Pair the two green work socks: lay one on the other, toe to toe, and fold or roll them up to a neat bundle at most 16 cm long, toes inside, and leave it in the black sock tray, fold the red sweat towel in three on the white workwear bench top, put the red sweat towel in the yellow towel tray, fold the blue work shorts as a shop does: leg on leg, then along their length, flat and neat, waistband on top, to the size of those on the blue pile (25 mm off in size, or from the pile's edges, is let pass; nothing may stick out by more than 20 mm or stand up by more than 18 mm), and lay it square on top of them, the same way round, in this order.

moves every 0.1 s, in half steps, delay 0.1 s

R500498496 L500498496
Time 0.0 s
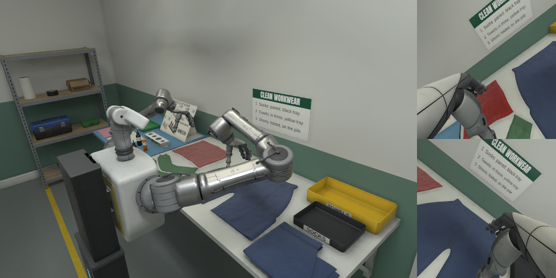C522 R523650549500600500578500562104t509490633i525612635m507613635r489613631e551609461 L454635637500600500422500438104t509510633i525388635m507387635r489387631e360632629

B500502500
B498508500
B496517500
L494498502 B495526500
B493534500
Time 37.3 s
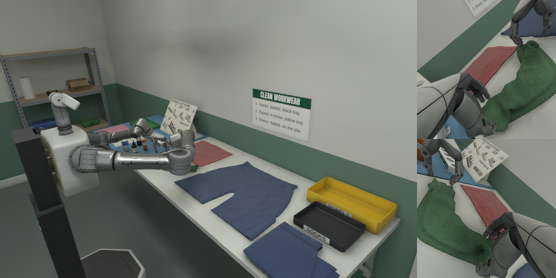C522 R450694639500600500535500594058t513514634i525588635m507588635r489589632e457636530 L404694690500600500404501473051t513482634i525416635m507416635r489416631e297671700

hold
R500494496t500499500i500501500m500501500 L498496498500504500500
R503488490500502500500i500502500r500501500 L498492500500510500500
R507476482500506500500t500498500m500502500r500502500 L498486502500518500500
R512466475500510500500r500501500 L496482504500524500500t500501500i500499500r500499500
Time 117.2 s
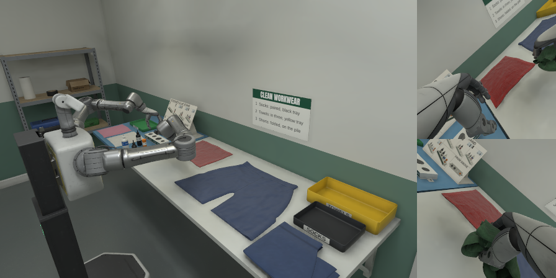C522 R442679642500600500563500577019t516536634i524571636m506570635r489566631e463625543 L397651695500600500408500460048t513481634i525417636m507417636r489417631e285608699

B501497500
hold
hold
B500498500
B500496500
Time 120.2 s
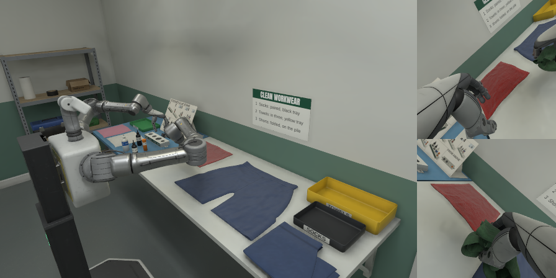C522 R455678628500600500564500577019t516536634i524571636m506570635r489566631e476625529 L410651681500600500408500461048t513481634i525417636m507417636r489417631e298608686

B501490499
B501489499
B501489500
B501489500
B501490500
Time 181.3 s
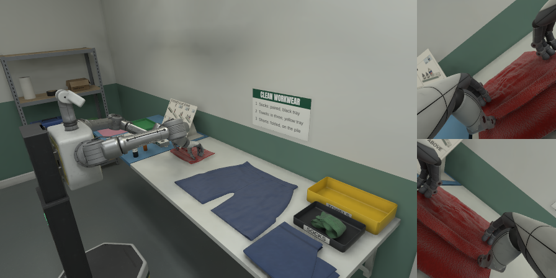C522 R466702677515598512575481564031t515527635i525574635m506574635r489575632e448615578 L434702717516598512421520442031t515473634i525426635m506426635r489426632e320645719

R502498500
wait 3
Rt500501500
hold
R500500498
Rt500501501
hold
hold
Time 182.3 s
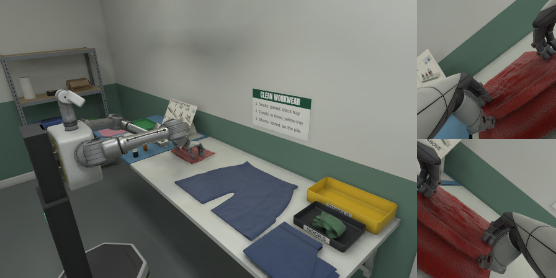C522 R466702678515598513575480564031t515527634i525574635m506574635r489575632e448615578 L435701718516598512421520442031t515473634i525426635m506426635r489426632e320645719

hold
R504494502498500502500t500499500i500501500m500501500 L504494502498500504500t500501500i500499500m500499500r500499500
R509488509493500508500t500498500r500501500 L509486509493500508500t500502500i500498500m500498500r500498500
R517480517489500513500t499496500i500503500m500502500r500503500 L519478515491500513500t499503500i500498500m500497500r500497500
R523474522487500515500t500498499i500501500m500501500r500501500 L525474522489500517500m500498500r500498500e547456489
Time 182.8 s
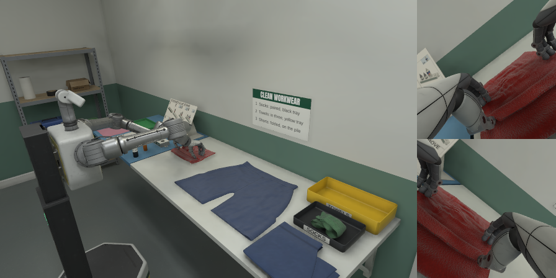C522 R468700680510599508575487564034t514526635i525575635m506576635r489576632e447615580 L436700720511599508420513441035t514475634i525424635m506424635r489424632e323642718

R528474526489500515500t499496499i500504500m500503500r500503500 L531474522487500517500t500503500i500497500m500497500r500497500e549454485
R532480526491500513500t500499500i500501500m500501500r500501500 L532478524489500513500t500501500i500498500m500499500r500499500
R532490526491500511500t499497500i500504500m500504500r500504499 L532486526491500511500t500503500i500496500m500497500r500497500
R534494526493500508500i500502500m500502500r500502499 L532492526495500508500t500501500i500499500m500499500r500499500
R527498522498500504500t500497500i500503500m500503500r500503500 L527496520498500504500t500503500i500498500m500497500r500497500
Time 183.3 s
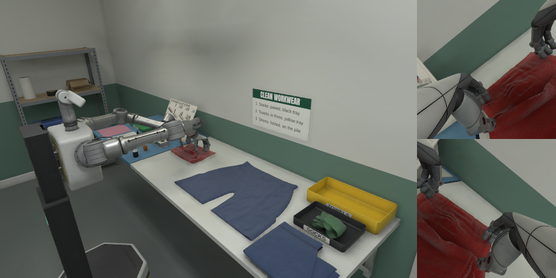C522 R476696687499600498576502565042t514522634i525580635m506580635r489580631e444620587 L444696726499600499420498441041t514478634i525420635m506421635r489420632e335634714

R517498513500500502500m500502500 L519498513
R508496505 L510496505500500500500
Li500499500
hold
hold
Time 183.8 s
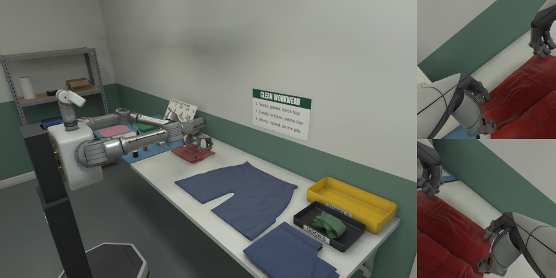C522 R479696689497600498576503565045t514520634i525581635m506581635r489582632e442623590 L447696728498600498420497441045t514480634i525419635m506419635r489418632e338634712

B501500500
B507500500
B517500500
B526500500
B529500500
B525500499
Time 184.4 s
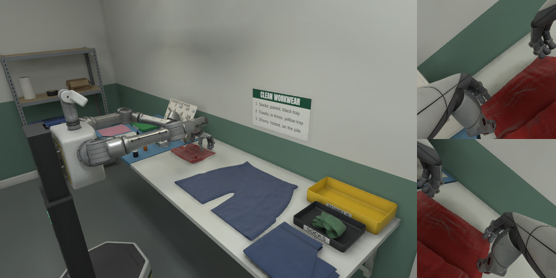C522 R484696693498600498576503565045t514520634i525581635m506581635r489582632e449623596 L453696733498600498420497441045t514480634i525419635m506419635r489418632e345634718

B514500499
hold
hold
hold
hold
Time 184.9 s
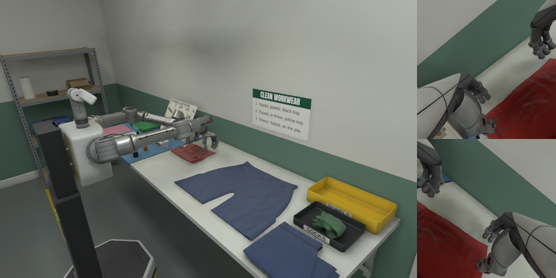C522 R488695696498600498576503565045t514520634i525581635m506582635r489582632e452622597 L457695735498600498419497441045t514480634i525419635m506419635r489418632e347634720

hold
L500500500
hold
hold
hold
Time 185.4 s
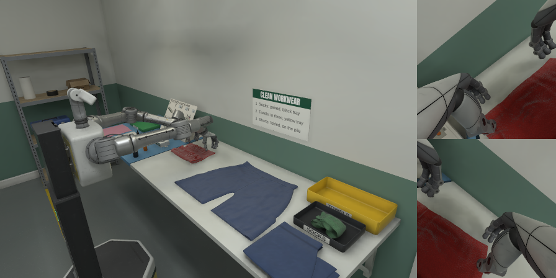C522 R489696696498600498576503565045t514520634i525581635m506582635r489582632e452623597 L457696736498600498420497441045t514480634i525419635m506419635r489418632e348634720

hold
R500504498 L498504498
R500508500 L496508498
R500516502 L496516498
R500520504 L496520500
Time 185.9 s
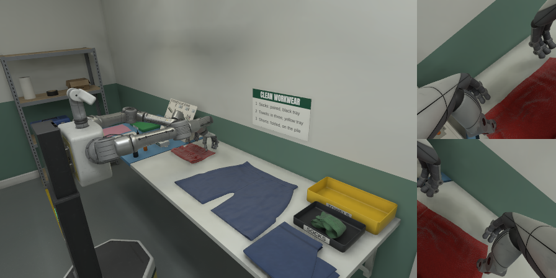C522 R489697696498600498576503565045t514520634i525581635m506582635r489582632e451624598 L457697736498600498420497441045t514480634i525419635m506419635r489418632e348635720

R502524504 L494524500
R502522502 L494524498
R502518502 L496518498
R500512500500500500500 L496510498
L496504498
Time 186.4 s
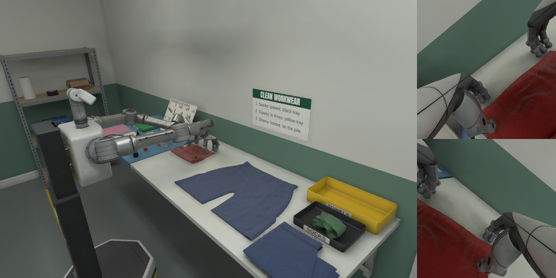C522 R490703698497600498576503565045t514520634i525581635m506582635r489582632e450629601 L456703736498600498419497441045t514480634i525419635m506419635r489418632e347638720

L498502498
hold
R498498498 L498498498500500502500
hold
hold
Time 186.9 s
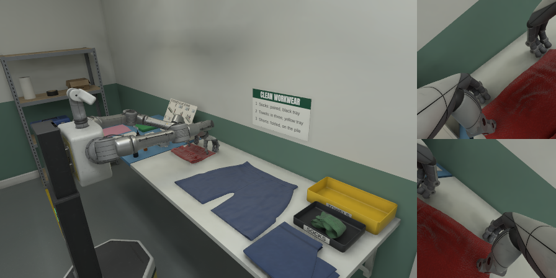C522 R490704698497600498576503565045t514520634i525581635m506582635r489582632e449629601 L456704736497600498420496441045t514480634i525419635m506419635r489418632e347639720

hold
hold
R498496496
R496494496 L498496498
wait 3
R498500496
R498506496 L498504498
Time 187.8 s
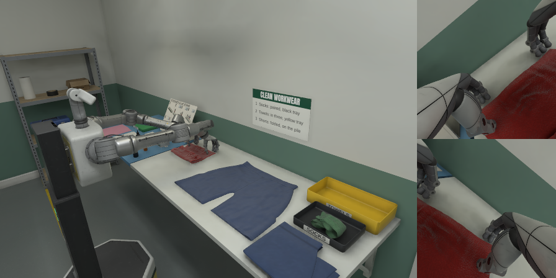C522 R490703698497600498576503565045t514520634i525581635m506582635r489582632e450629601 L456703736497600498420496441045t514480634i525419635m506419635r489418632e347638720

R498512496 L498512498
R498512498 L498514498
R496510498 L498508498
L498508498
R498508498
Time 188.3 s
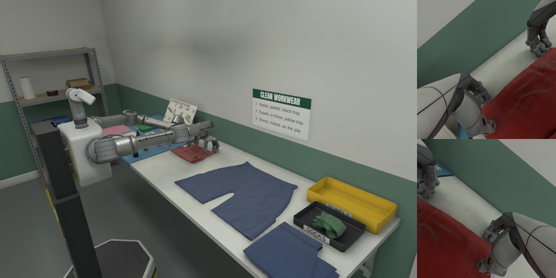C522 R490705698497600498576503565045t514520634i525581635m506581635r489582632e449630601 L456705736497600498420497441045t514480634i525419635m506419635r489418632e348640719

hold
hold
R496506498t500501500i500501501
L498506498
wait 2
Ri500499500r500498500 Lt500499500r500503500
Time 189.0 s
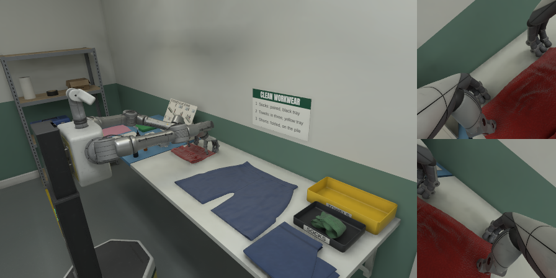C522 R490705698498600498576503565045t514520634i525580636m506581635r489582632e449630601 L456705736497600498420497441045t514480634i525419635m506419635r489418632e348640719

R496506496t500508499i500495499m500498500r500494500 Lt500494499i500502500m500501500r500506500
Rt501514498i499492499m500496500 Lt501488498i500506499m500503499
Rt501518497i499490498m500495499r500496500 Lt501482497i499509499m500505499
Rt501514497i499492498m500495499r500497500 Lt501485497i499509499m500505499r500502500
Rt500505500i500496500r500496500 Lt498508502i500497501m500499501r500496500
Rt499499501i500500501 Lt498509502i501497501m500499501r500499500
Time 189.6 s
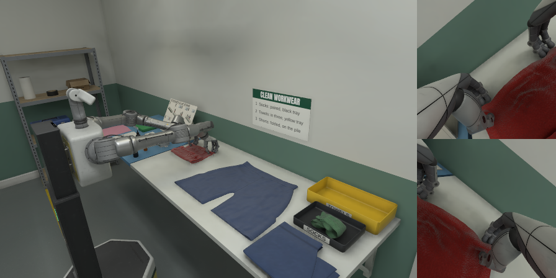C522 R490705698497600498576503565020t517537631i524570633m506576634r489575632e449630601 L456705736497600498420497441024t516465632i524427634m506423634r489425632e348640719

Rt498494502i501503501m500500501r500501500 Lt499503501i501500500m500500501r500502500
R496504496t498491502i501505501 Lt500492499i500505500m500503500r500506500
Rt498490502i501505501r500503500 Lt501486497i499508499m500505499
R496506496498500502500t499494502i500502501m500498501r500499500 Lt501486497i499507499m500505499r500503500
R496506496t499500500i500500501m500500501r500496500 L498506498t500489497i499507498m500505499r500503500
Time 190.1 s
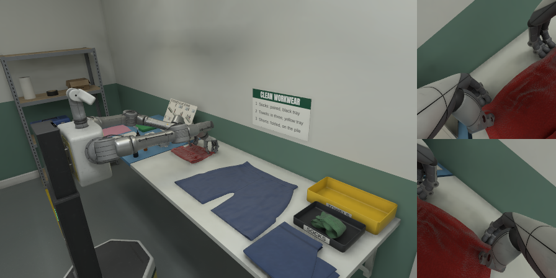C522 R489705698497600498576503565026t516532633i525573635m506575635r489575632e449630601 L456705736497600498420496441020t516464632i524429635m506426635r489428632e348640719

Rt500507499i500496500m500499500 L498506498498500502500t500492498r500503500
R496506496t501514497i499492498m500497499r500496500 Lt500493498i500506499m500504499r500503500
R496506496498500502500t501514496i499491497m500496498 Lt500492498i500506499
R496506496t500511497i499493498m500496499r500497500 L498506500500500504500t500492498r500502500
R496504496498500502500t499506498m500497500 Lt500492498i499506499m500503500
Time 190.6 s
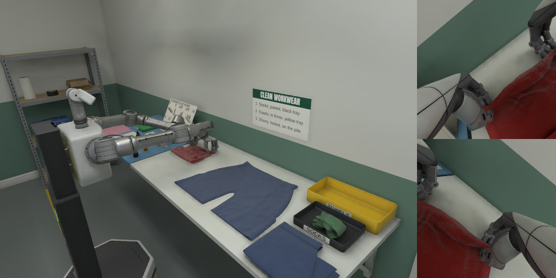C522 R489705697496600497576505565009t518543631i524566633m506571634r489569632e449630601 L456705736497600497419496441013t517460632i525432634m506429634r489431632e348640719

R494504496498500502500t499504499 L496508498498500504500t500492498i499506499m500504500r500502500
R494506496498500502500t499504499i500496499m500498500r500498500 L496508498t500491497
R496506496498500504500t499504499 Lt500491497i499507498m500504499r500502500
R496508496t499504499i500495499 L496508498498500504500t500492497i499507498m500504499r500502500
R494508496496498502500t499504499m500498500r500499500 Lt500493498
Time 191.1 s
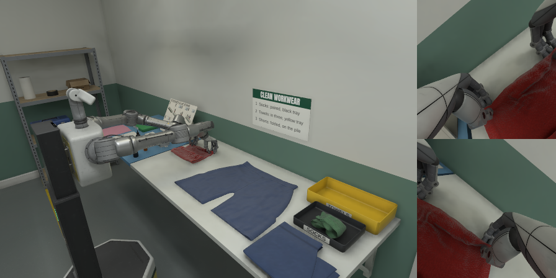C522 R489705697494600496576507565006t518545630i524565633m506568634r489566632e449631601 L456705736495600496419494441008t518457631i524433634m507431634r489434632e349639718

Rt499505499 Lt500493498
R494508496498500502500t499505499i499495499r500499500 L496508500t500493498i500507499r500501500
Rt499505498i499494499m500498500r500498500 Lt500493497m500503499
R494506494t499505498 Lt500493497r500501500
Rt499506498 Lt500492498i499507498m500503500r500502500
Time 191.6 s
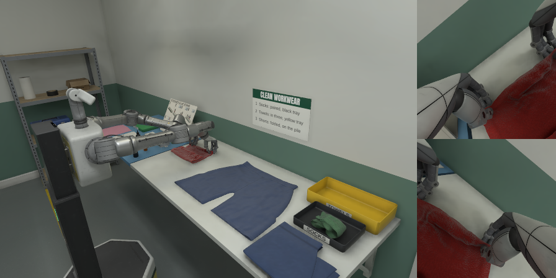C522 R489705697494600495576508565005t518546631i524565634m506567634r489565632e449630601 L456705736494600495420492441006t518456631i525435635m507433634r489436632e350639718

Rt500506498 L496508498t500492498
R496508496t500506498i500493498m500498499r500499500 Lt500492498
Rt500507498 Lt500491497i499508498m500504499r500502499
Rt500507498 L496506498t500491497
Rt500507498 L496506498500498502500t500491497
